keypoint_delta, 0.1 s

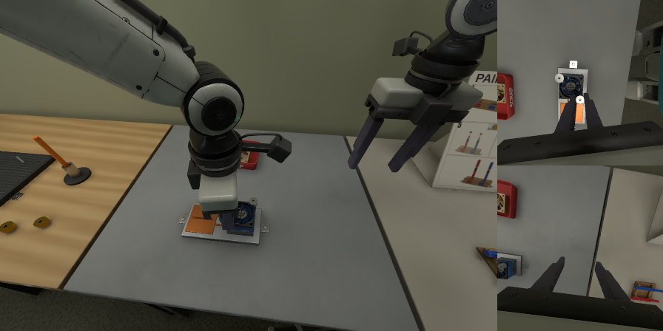R 265 281 279, 0 100 0, 99 0 -11, 74. L -43 353 191, 0 100 1, 8 1 -100, 18. Base. Head -4 46. Camera 429, 0 72 70, 100 0 0

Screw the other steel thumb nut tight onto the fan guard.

R500500500 L500501500489500518511500478 B500500500
